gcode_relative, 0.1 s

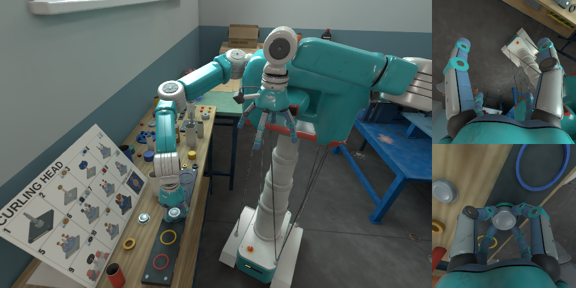R 554 -258 34, 0 0 -100, -12 99 0, 37, tips 0 -24 123, 25 0 123, 0 26 123, -25 0 122. L 418 -22 356, 0 0 -100, 0 -100 0, 126, tips 0 73 123, 73 0 123, 0 -73 123, -73 0 123. Base. Camera 930 87 663, -73 -37 -57, -46 89 2

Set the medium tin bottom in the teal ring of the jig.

T1 G91 G1 X0.0 Y-0.2 Z-0.7 A0.0 B0.0 C1.6 S21.8
